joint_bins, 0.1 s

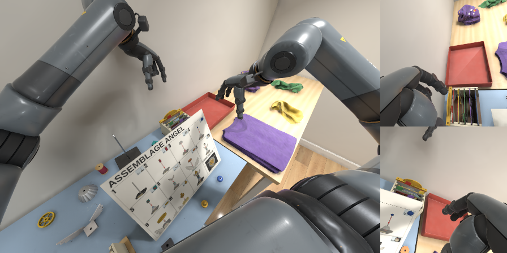R joints -19 83 48 128 -94 85 -152, 401 -309 329, 0 0 -100, 100 0 0, 96, tips 17 -13 122, 29 106 123, 6 107 125, -18 107 121. L joints 85 25 -43 81 78 -91 35, 585 -100 376, -29 -5 -96, -77 61 20, 54, tips 17 3 124, 27 -90 125, 6 -44 75, -13 -40 67. Torso joints 650. Base. Head -24 47. Camera 124 -34 605, 63 -28 -73, -40 -91 0

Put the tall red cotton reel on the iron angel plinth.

128 128 128 128 128 128 128 255 128 128 128 128 128 128 128 128 128 128 128 128 119 138 128 148 120 126 152 107 128 125 128 128 131 128 128 128 128 128 128 128 128 128 128 128 128 128
